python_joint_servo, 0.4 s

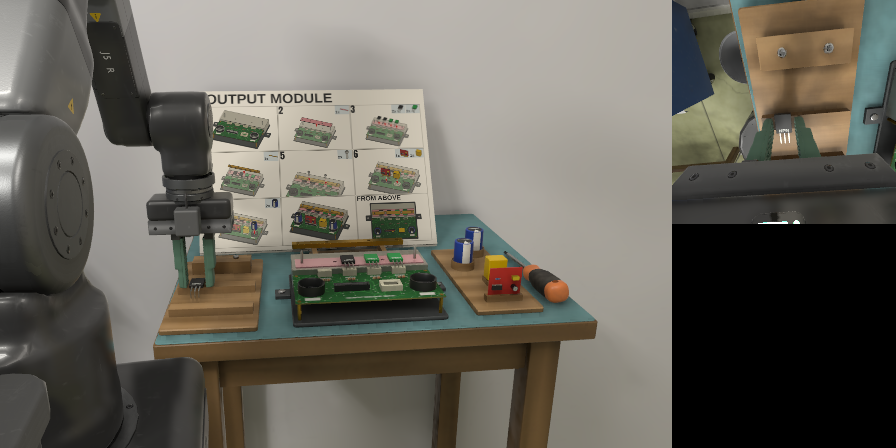R joints 7 45 105 0 30 0, 454 -111 31, 0 0 -100, -10 -99 0, 26. Torso joints 455. Base. Camera -345 -162 360, 94 -18 -30, -19 -98 0
arm.servo_j([0.114, 0.789, 1.838, -0.005, 0.517, -0.006])
arm.gripper.move(0.026)
torso.move(0.455)
base.move(0.000, 0.000, 0.000)

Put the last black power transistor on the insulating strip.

arm.servo_j([0.114, 0.789, 1.836, -0.004, 0.520, -0.007])
arm.gripper.move(0.000)
